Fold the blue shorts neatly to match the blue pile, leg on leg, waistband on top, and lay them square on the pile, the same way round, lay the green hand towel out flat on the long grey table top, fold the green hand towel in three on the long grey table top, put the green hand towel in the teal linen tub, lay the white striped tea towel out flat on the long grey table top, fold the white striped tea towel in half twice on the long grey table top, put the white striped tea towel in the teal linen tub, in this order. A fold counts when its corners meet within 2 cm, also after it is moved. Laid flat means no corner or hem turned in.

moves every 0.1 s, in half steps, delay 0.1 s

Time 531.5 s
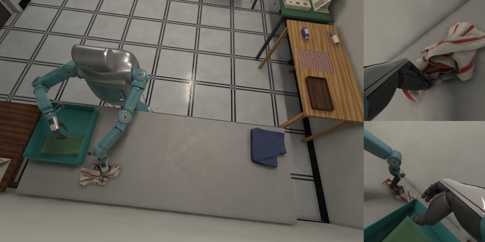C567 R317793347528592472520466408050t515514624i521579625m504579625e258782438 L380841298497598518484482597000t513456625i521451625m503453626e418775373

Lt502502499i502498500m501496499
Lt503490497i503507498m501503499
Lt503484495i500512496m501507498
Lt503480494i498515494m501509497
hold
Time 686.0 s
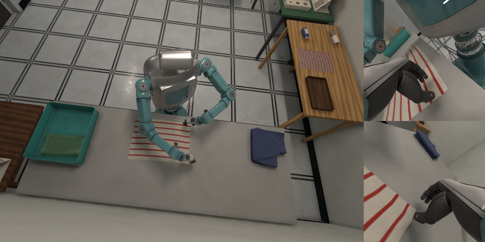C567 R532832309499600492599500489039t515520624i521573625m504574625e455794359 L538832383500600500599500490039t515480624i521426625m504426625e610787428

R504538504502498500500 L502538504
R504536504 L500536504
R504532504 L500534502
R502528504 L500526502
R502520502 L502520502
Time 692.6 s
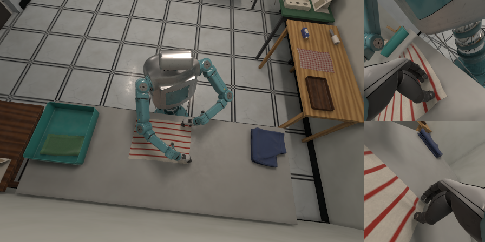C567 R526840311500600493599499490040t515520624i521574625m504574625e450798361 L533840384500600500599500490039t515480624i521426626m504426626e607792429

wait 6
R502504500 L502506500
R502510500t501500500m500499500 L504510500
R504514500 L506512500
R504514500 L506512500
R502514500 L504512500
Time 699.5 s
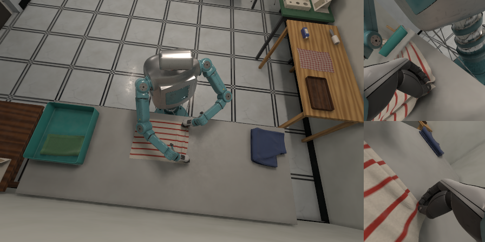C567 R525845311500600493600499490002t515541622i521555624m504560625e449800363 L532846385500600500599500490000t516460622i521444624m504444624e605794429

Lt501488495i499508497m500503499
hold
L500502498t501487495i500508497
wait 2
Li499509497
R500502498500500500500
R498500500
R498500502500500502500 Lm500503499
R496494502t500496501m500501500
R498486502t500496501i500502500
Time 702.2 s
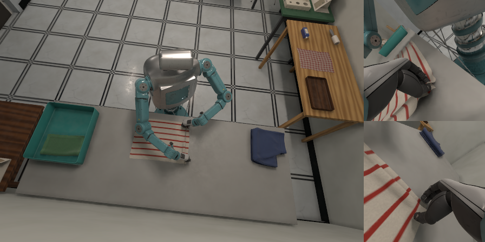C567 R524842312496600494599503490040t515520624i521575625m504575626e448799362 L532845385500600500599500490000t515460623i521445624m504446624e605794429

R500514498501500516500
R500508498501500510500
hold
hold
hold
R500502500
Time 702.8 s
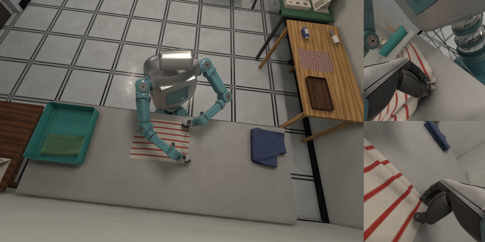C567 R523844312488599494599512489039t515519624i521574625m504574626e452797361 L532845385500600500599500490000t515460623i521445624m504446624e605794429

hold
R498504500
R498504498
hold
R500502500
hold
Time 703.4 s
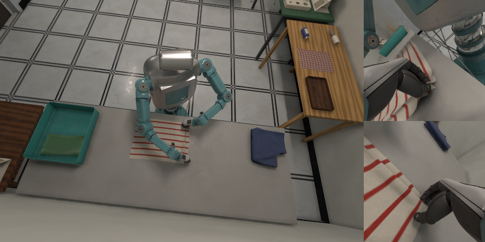C567 R523844312488599494599512489039t515519624i521573625m504574626e451797361 L532845385500600500599500490000t515460623i521445624m504446624e605794429

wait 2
R504502498i501501500
R508504499
R512504499
R514504499
R514504499500500502500
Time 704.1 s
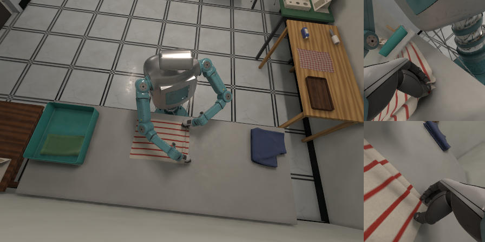C567 R525845312488599494599511489039t515519624i522572625m504574626e453797361 L532845385500600500599500490000t515460623i521445624m504446624e605794429

R512504499i500503501
R510504499i500504501
R512504499
R512504499
R512504499i500505501
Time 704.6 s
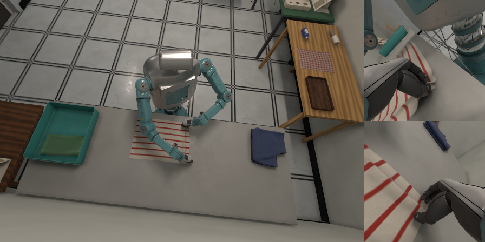C567 R528844311487599494599512489039t515519624i521572625m504574626e456796360 L532845385500600500599500490000t515460623i521445624m504446624e605794429

R512504499
R512504499
R508506501i500504500
Ri500504500
hold
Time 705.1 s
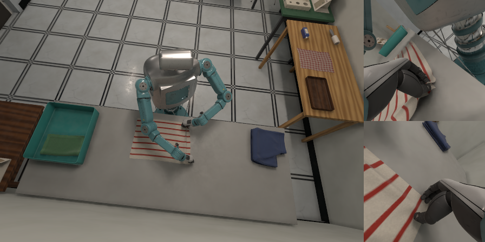C567 R530844311487599494599512489039t515519624i521574625m504574626e459795360 L532845385500600500599500490000t515460623i521445624m504446624e605794429

Ri500504500
R500500500500500500500
R500498500
R502494500t500499500i500504500m500502500
R504492500500500498500
R506494500500500496500t500497500i500501500m500503500
R508498499498500494500t500496500m500503500
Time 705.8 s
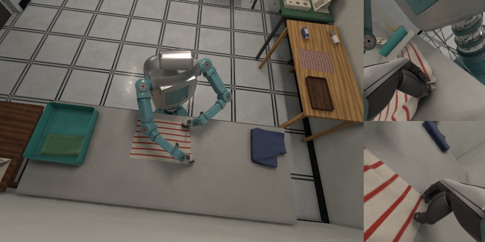C567 R531843311488599494599511489043t515519624i521579625m504575626e459795360 L532845385500600500599500490000t515460623i521445624m504446624e605794429

R508498499499498490500t500497500i500499500
R508500499499498488500t500496500i500502500m500504500
R506500498499500490500t500498500i500501500m500502500
R506504500501500492500t500496500i500503500m500504500
R504508500500500494500
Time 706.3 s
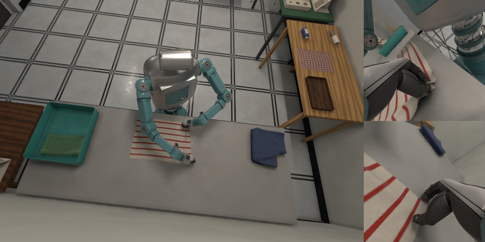C567 R533843311496600493599503490051t515514624i521580625m504580626e457797361 L532845385500600500599500490000t515460623i521445624m504446624e605794429

R502512500i500502500
R502512500
R502508500
hold
hold
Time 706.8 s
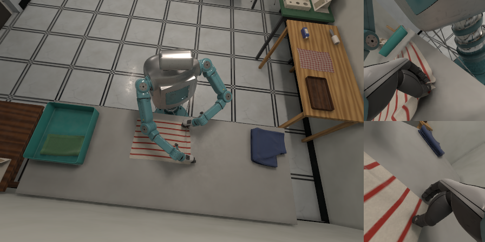C567 R534845311499600493599500490056t515511624i521582625m504582626e458798362 L532845385500600500599500490000t515460623i521445624m504446624e605794429

R500502498i500501500
R500504498
hold
R498504500
hold
R498506500
Rt501500500
Ri500501501
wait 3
R498506500500500500500t500501500i500500499m500499500
hold
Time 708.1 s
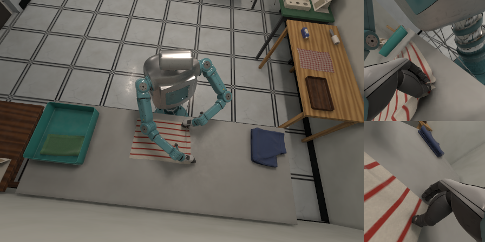C567 R533845311500600493599500490056t515511624i521582626m504582626e458798362 L532845385500600500599500490000t515460623i521445624m504446624e605794429

R496506500500500498500i500499500
R496506500t500507499i500495500m500497499
R496508500500500496500t500501500i500498500m500498500
R496508500t500503500i500498500m500498500
R496508502t500508500i500496500m500497500
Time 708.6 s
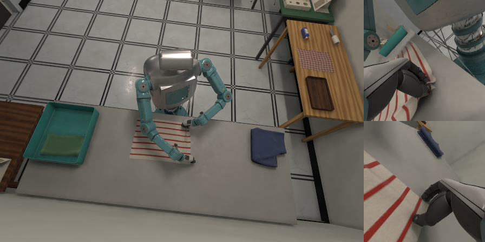C567 R533845311501600493599499490050t515514624i521579625m504580625e456799362 L532845385500600500599500490000t515460623i521445624m504446624e605794429

R496508502t500500501i500499500m500499500
R496508502t500505500i500497500m500498500
R496508500t500501500i500499500
R496508500t500502500
R496508500t501507499i500495499m500497499
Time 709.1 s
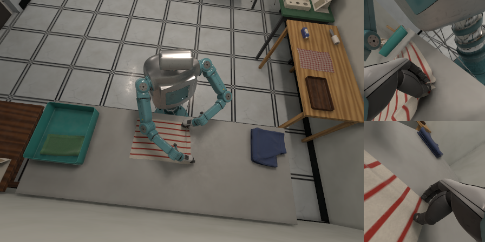C567 R532845311502600493599498490044t515518624i521576625m504577625e455799362 L532845385500600500599500490000t515460623i521445624m504446624e605794429

Rt500501500i500499500m500499500
Rt501507499i500496499m500497499
R498506502t501512498i500493499m500496499 Lt502486495
hold
R500506500t501506499i500496500m500497500
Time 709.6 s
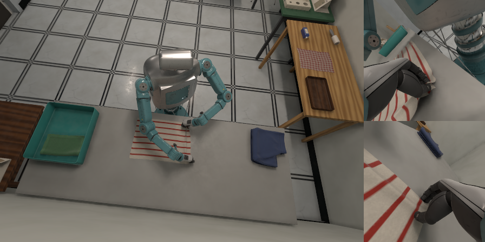C567 R532845311502600493599498490033t515524623i521570624m504573624e455799362 L532845385500600500599500490000t515460623i521445624m504446624e605794429

Rt500500501
Rt500497501i500501501m500499501 Li500510497
hold
Rt500497501 Lm500503499
Rm500499500
Rt499496501i500501500 Lt501485495i499510496m500503499
R498506500i500501500
R496506500t499495501i500502500
R494506500t500494501i500503500m500501500 Lt501485494m500504499
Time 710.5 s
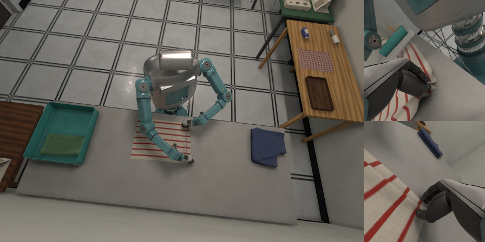C567 R532845311502600493599497490025t516529623i521568625m504570625e455799363 L532845385500600500599500490000t516460623i521445625m504446624e605794429

R494506500t500495501i500501500m500500501 Li499511496
R494506500t500495501
R494506502i500501500 Lt501484494
R494506502t500499501i500500501m500499499
R494506502t501506499i500496499m500497498
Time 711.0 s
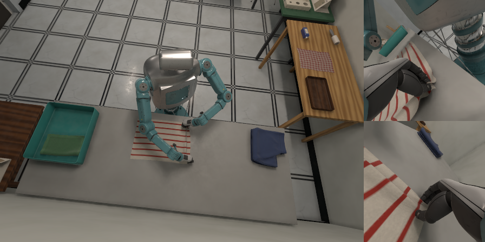C567 R531845311502600493599497490029t515526623i521570625m504570626e454799363 L532845385500600500599500490000t516460623i521445625m504447624e605794429

R494506500t501513497i500491498m500495498
R496506500t502515496i500489497m500494499 Lm501504498
R496504500t501512497
R496504502t501507498i500495499m500496499
Rt500503500m500497500 Li499512495
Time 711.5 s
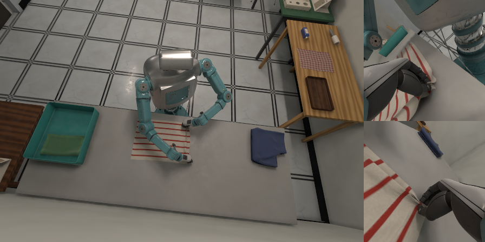C567 R530846311502600493599497490009t516539621i521561623m504564624e453800363 L532845385500600500599500490000t516459624i522445625m504447624e605794429

Rt500500501
Rt499497502i500500501
Rt499495502i500501501
Rt499494502i500502502m500500501
Rt499494502i500503501
Ri500503501
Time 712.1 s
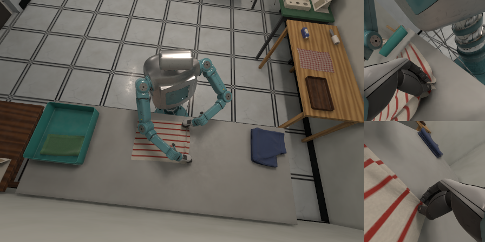C567 R529846311502600493599497490006t516539622i521558624m504561624e453800363 L532845385500600500599500490000t516459624i522445625m505447624e605794429

Rt500496502i500503501
Rt500495502
Ri500502501
R500506498500500502500m500501500
R502506498500500504500t500493501i500503500m500503500
R504504498500500504500t500491501i500504500m500504500
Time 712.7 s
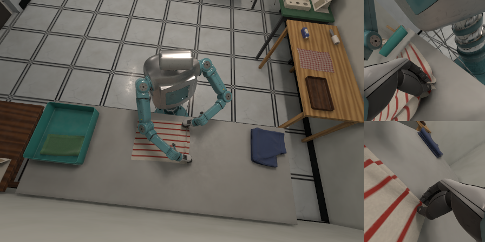C567 R530845311502600493599498490010t516537623i521561625m504561625e453800363 L532845385500600500599500490000t516459624i522445625m505447624e605794429

R504502500500500504500t499488501i500508500m500508500
R506500500500500504500t500491501i500505501m500504501
R508496501t500489501i500507501m500506501
R508490499t500491501
R506486498t500496500i500504500m500503500
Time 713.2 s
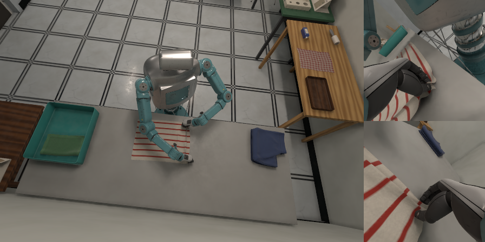C567 R531845311499600493600500490032t515523624i521570626m504570626e455799362 L532845385500600500599500490000t516459624i522445625m505447624e605794429

R504484498t500501500i500501500
R504484500t500502500
R504486498i500499500
R506488498
R510490497
